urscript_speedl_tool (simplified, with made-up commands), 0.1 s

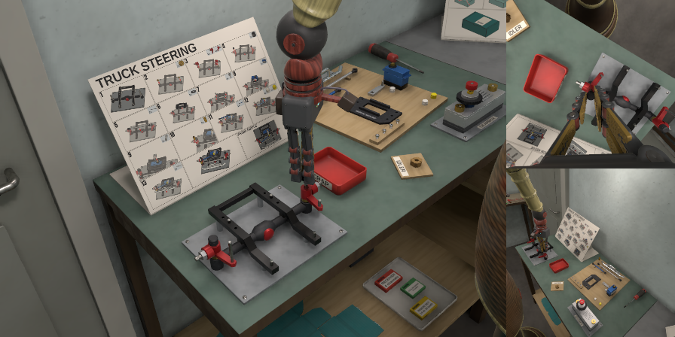R 55 634 809, 1 100 0, -36 0 -93, 15. Base. Camera 1621, -4 61 79, 100 7 0

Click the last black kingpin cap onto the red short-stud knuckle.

speedl(in_tool([0.003, 0.000, 0.019, 0.00, 0.00, 0.00]), a=5)
rq_move(254)
set_base([0.000, 0.000, 0.00])
